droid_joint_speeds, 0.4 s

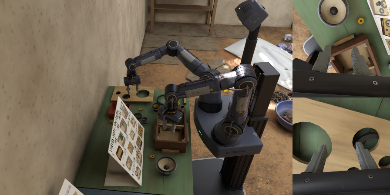R joints 47 58 55 71 -66 79 -85, 545 -397 61, -4 2 -100, 99 11 -4, 53. L joints -37 13 -31 100 -14 71 57, 414 210 263, 0 0 -100, 72 -70 0, 38. Torso joints 531. Base. Camera 655 1145 1209, -10 -78 -61, -99 13 1

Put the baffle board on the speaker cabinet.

[0.01, 0.11, -0.05, 0.00, -0.07, -0.10, 0.02, 0.52, 0.00, 0.00, 0.00, 0.00, 0.00, 0.00, 0.00, 0.66, -0.001, 0.000, 0.000, 0.000]
